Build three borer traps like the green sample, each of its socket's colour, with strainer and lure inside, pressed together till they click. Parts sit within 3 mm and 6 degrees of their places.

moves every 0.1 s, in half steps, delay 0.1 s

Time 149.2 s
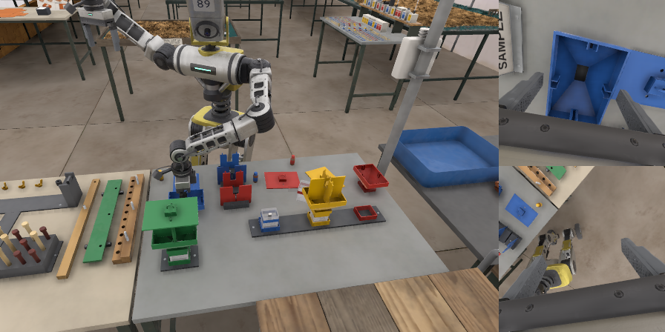C538 R370587530500600500407500537110e352566591 L449698445500600500483500599108e515620466

L498514499
hold
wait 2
L500500500500498500460
L500500500500498500460
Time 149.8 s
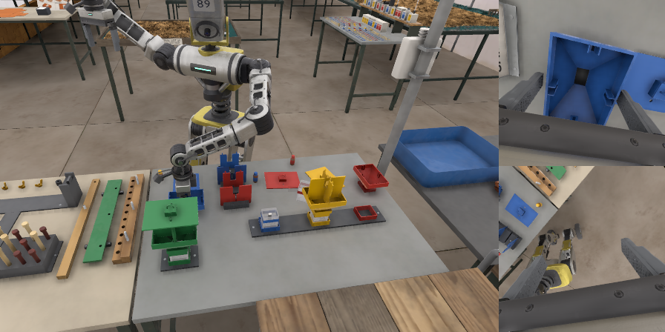C538 R370587530500600500407500537110e352566591 L449701445499600500483500599108e514622467

L500500500500500500460
L500500500500500500490
L500500500500500500490
L500500500500500500490
hold
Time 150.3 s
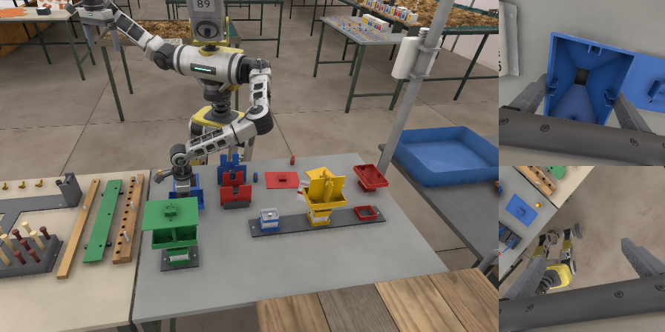C538 R370587530500600500407500537110e352566591 L449701445499600500482500598089e514622467

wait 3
L500476500
L503450500498500499500
L508426499
L522412497e532450497
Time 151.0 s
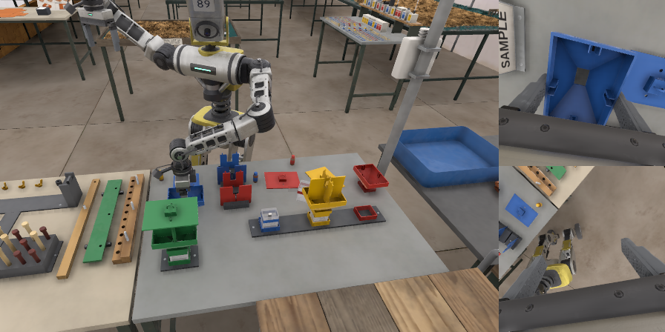C538 R370587530500600500407500537110e352566591 L450694445500600499482501598089e515619466

L542408492e550446501
L561414489e565452507
L574430486
L583444484
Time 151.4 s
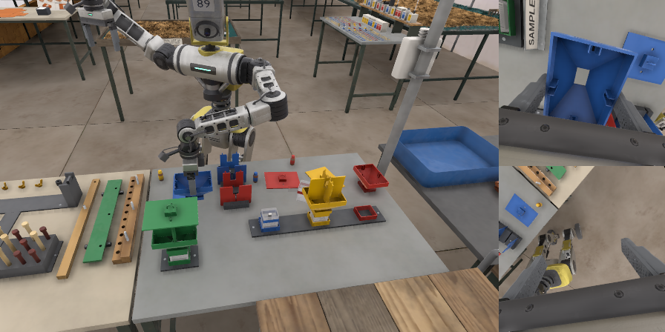C538 R370587530500600500407500537110e352566591 L460674443500600499482501598089e526609466

L591470484
L596490481
L602504480
L604510480e571500535
